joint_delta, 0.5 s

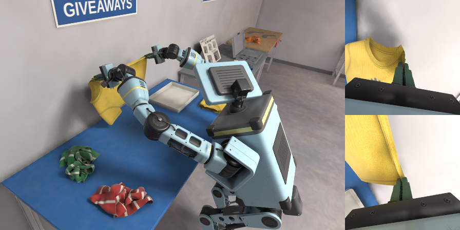R joints 144 21 -85 51 60 -53 -52, 830 -215 1191, 93 1 -37, 37 -1 93, 3. L joints 142 20 -80 49 57 -56 -55, 834 220 1190, 92 1 -38, 38 0 92, 4. Torso joints 304. Base. Camera 0 958 1694, 38 -74 -56, -86 -50 8

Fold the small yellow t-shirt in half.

R500500499500498500501497 L499502500504497502503496 B500500500
